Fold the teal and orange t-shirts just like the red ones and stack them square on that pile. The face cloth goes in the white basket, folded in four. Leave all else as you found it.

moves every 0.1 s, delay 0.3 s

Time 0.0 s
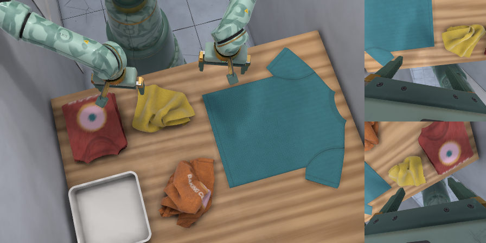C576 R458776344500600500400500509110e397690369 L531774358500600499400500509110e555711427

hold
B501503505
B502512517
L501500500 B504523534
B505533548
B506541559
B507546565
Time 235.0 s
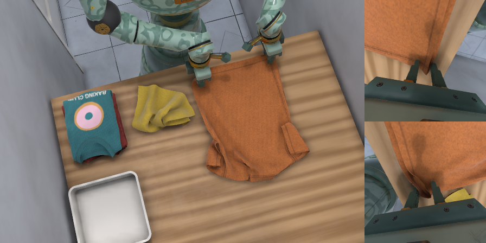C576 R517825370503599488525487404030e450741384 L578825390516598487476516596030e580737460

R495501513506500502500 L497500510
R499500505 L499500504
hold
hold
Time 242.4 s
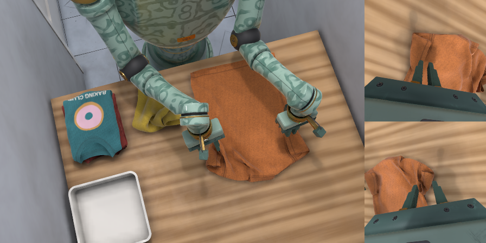C576 R524803303525593472408514464036e465784365 L588811318506597477408496462013e551784390

L496506492501498500500
L492511484501496499500
L491514482501495499500
L491515485501496499500
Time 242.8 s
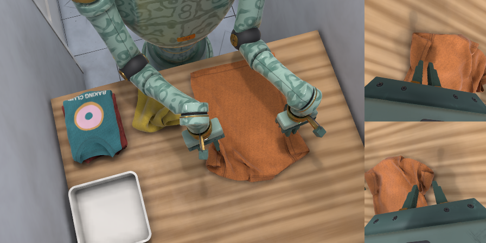C576 R524803303525593472408514464036e465784366 L588811318506597477408496462013e552784390

R500500501 L492516489501496499500
L494518494501496499500
L496520497501497500500
L497520499
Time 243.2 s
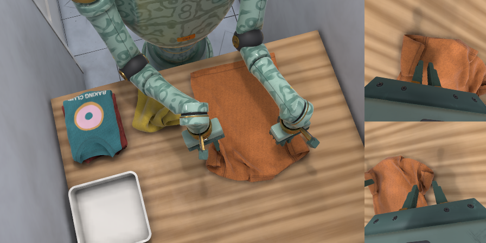C576 R524803303525593472408514464036e465784366 L585817311508598480410498456013e553783388

L498513500
hold
hold
hold
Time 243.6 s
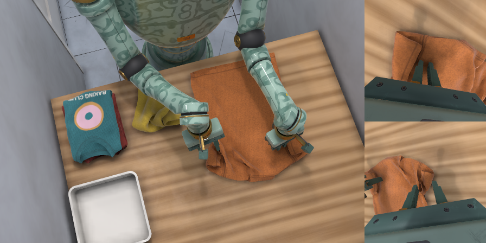C576 R524803303525593472408514464036e465784366 L583825310509598482412499452013e555783388

hold
L500500500
hold
L500501500
hold
L500501500
L500501500
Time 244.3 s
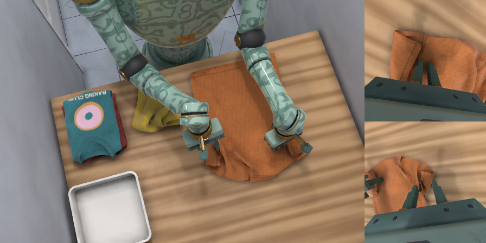C576 R524803303525593472408514464036e465784366 L583826310509598481412499453013e555783388

L500501500
L500501500
L501501501500500500512
L503501502
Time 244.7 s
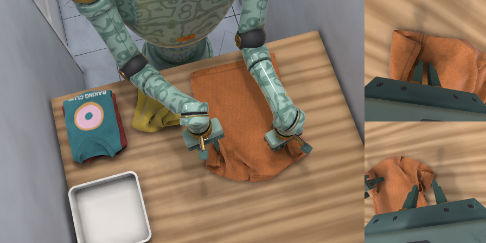C576 R524803303525593472408514464036e465784366 L583826310509598481412499453013e555783388

L505502503500500500514
L506501504
L507501504500500500512
L507501504
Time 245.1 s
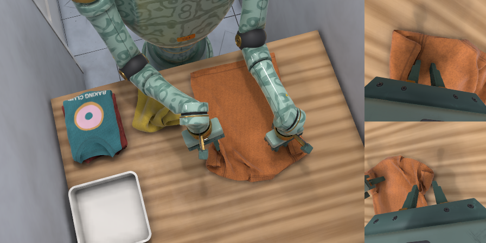C576 R524803303525593472408514464036e465784366 L584827310509598481412499453036e556783389

L507501504500500500513
L506502505
L506502505500500500512
L507501505
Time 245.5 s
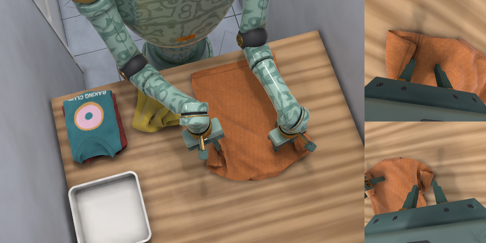C576 R524803303525593472408514464036e465784366 L586827311509598481412499453060e557784389

L507501504500500500513
L507502504
L507502504500499500512
L507502505
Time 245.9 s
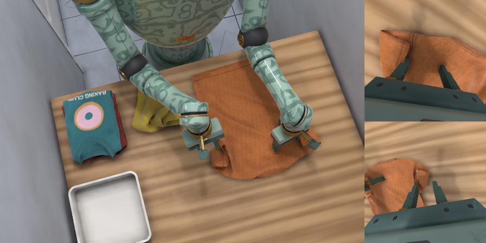C576 R524803303525593472408514464036e465784366 L589827313509598481412499453085e558784390

L506502505500500500513
L506502504
L506502504
hold
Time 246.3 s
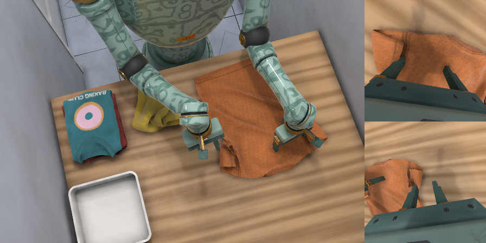C576 R524803303525593472408514464036e465784366 L592827314510598481412499452109e559785391

hold
hold
hold
hold
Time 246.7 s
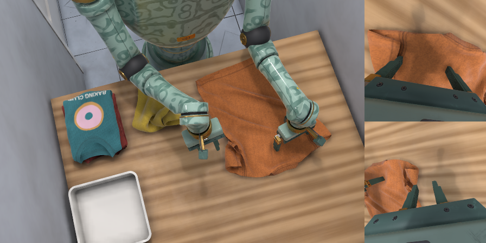C576 R524803303525593472408514464036e465784366 L594827315510598481412500452110e560785392

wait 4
L500503500
hold
hold
L500503501500500501500
hold
hold
R512500500499502500497
R524501500499503500494
R537502500500504500500
R544504499499505500497e520482483
R545507499499506500500e517479479
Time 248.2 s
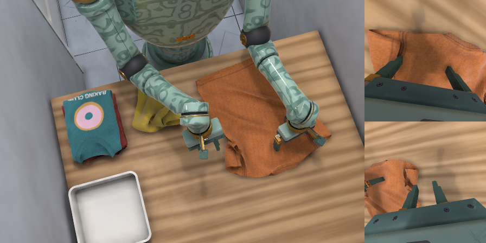C576 R525803303525592471407514465035e465783365 L594827315510598481412500452110e560785392

R541510499499507500496e517478480
R537511499499507500500e518478485
R531513499499506500497e517478486
R526515499499506499500e517480490
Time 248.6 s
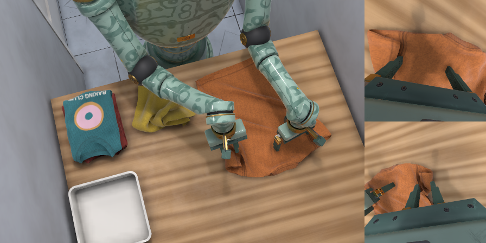C576 R542805303522592469405513472027e473776359 L594827315510598481412500452110e560785392

R521518498499506499500e516481494
R517523498499504499500e515483496
R512528498e514486498
R507528499
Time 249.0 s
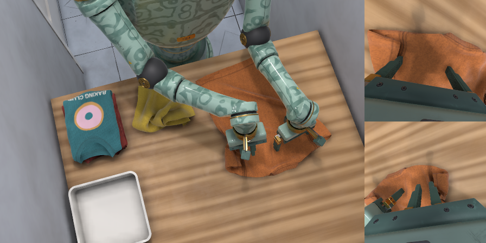C576 R555811302518592466403512481020e481767354 L594827315510598481412500452110e560785392

R505523500
R503513500
R501505500
hold
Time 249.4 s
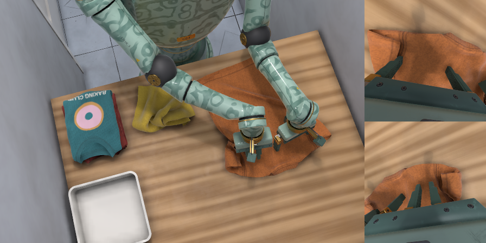C576 R560821301517592464402512485020e487761353 L594827315510598481412500452110e560785392

hold
R496500500
R490500500
R483501499
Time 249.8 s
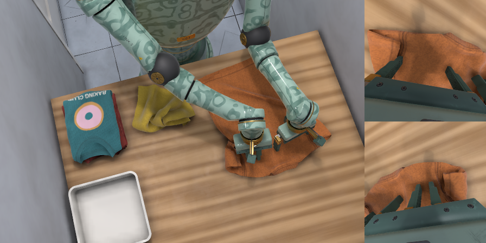C576 R561825301517592464402512484020e489760354 L594827315510598481412500452110e560785392

R479501497501500501500
R477502497
R476501497
R476501497
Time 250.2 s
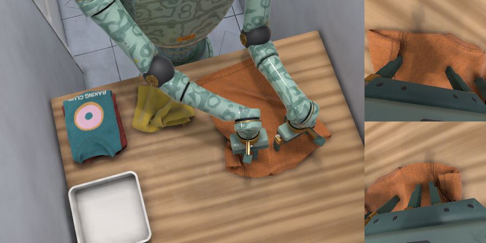C576 R558825301517592464402512484020e484764353 L594827315510598481412500452110e560785392

R476501497
R477501497
R477500496
R477500496e478508497
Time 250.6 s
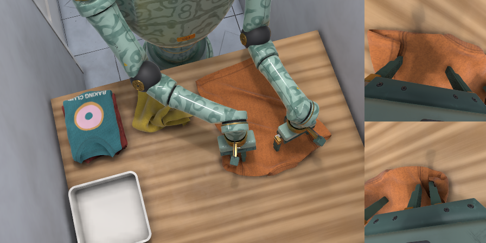C576 R549825300517592465402512484020e474771353 L594827315510598481412500452110e560785392

R477501497e477507497
R477501496
R477500496
R476500496
